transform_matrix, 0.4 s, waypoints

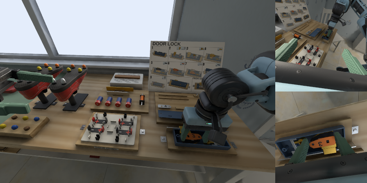R 401 -253 53, 0 0 -100, 30 95 0, 63. L 495 168 250, 1 -96 -26, -100 -1 1, 110. Base. Camera 242 -19 398, 79 -18 -59, -22 -98 0
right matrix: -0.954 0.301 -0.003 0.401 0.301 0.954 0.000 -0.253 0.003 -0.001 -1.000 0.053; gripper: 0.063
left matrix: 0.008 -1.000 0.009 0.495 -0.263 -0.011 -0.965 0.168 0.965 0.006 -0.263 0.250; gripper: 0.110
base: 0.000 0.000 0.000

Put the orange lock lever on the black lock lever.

right matrix: -0.951 0.308 0.005 0.401 0.308 0.951 -0.002 -0.253 -0.006 0.000 -1.000 0.048; gripper: 0.053
